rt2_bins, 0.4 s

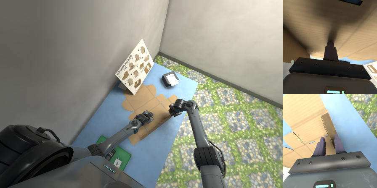R 496 -106 870, -2 -3 -100, -63 -78 3, 31. L 406 32 820, 50 -23 -83, 43 90 0, 0. Base. Camera 209 28 1773, 32 18 -93, 49 -87 0

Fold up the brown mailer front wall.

0 129 139 127 132 125 138 137 128 128 128 128 128 128 254 128 128 128
